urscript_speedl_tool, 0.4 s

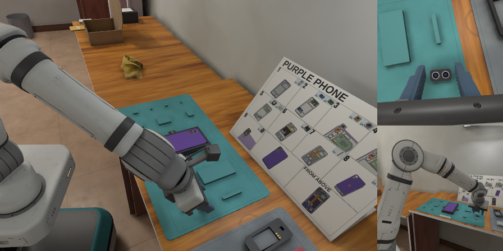R 66 480 296, 51 84 18, 33 0 -94, 43. Base. Camera 513, 4 66 75, 100 -6 0

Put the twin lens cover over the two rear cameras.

speedl(in_tool([-0.011, 0.000, 0.019, 0.01, 0.00, -0.02]), a=5)
rq_move(154)
set_base([0.000, 0.000, 0.000])
